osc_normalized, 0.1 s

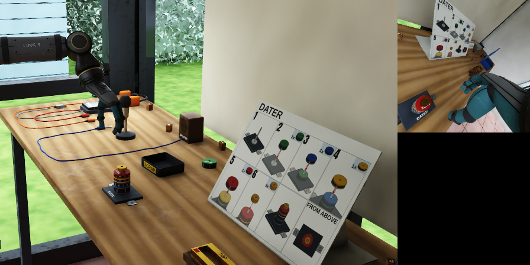R 405 -275 1004, 0 0 -100, 3 -100 0, 50, tips 13 8 105, 20 70 105, 5 71 105. Base. Camera -382 -1380 1459, 67 67 -33, 71 -70 4

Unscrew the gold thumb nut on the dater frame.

[0.044, 0.000, -0.043, 0.003, 0.004, -0.111, -0.24, 0.000, 0.000, 0.000, 0.000, 0.000, 0.000, 0.000, 0.000, 0.000, 0.000, 0.000, 0.000]
